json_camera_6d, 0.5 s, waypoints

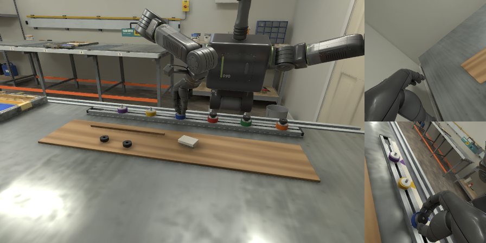R -5 -44 782, -2 90 43, -44 -39 81, 20, tips 15 29 124, 23 64 125, 6 65 125, -10 43 56, -22 42 51. L 563 -231 532, -2 91 42, 20 -41 89, 96, tips 15 12 123, 21 -106 124, 4 -106 125, -13 -107 122, -28 -104 102. Base. Camera 337, 2 -91 -42
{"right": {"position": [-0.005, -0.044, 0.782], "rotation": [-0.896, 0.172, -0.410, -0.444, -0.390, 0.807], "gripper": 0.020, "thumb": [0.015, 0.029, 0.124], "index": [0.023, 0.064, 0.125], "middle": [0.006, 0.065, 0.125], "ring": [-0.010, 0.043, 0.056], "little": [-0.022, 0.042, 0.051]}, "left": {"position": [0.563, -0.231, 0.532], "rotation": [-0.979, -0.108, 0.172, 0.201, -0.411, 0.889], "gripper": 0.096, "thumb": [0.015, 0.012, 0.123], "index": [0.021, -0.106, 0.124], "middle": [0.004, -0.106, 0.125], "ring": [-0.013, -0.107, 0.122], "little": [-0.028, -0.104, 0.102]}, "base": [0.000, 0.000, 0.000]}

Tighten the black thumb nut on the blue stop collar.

{"right": {"position": [-0.005, -0.045, 0.783], "rotation": [-0.625, 0.318, -0.713, -0.781, -0.281, 0.558], "gripper": 0.029, "thumb": [0.015, 0.025, 0.125], "index": [0.024, 0.070, 0.125], "middle": [0.006, 0.070, 0.125], "ring": [-0.010, 0.044, 0.056], "little": [-0.022, 0.042, 0.051]}, "left": {"position": [0.563, -0.231, 0.532], "rotation": [-0.979, -0.107, 0.172, 0.201, -0.411, 0.889], "gripper": 0.096, "thumb": [0.015, 0.012, 0.123], "index": [0.021, -0.106, 0.124], "middle": [0.004, -0.106, 0.125], "ring": [-0.013, -0.107, 0.122], "little": [-0.028, -0.104, 0.102]}, "base": [0.000, 0.000, 0.000]}
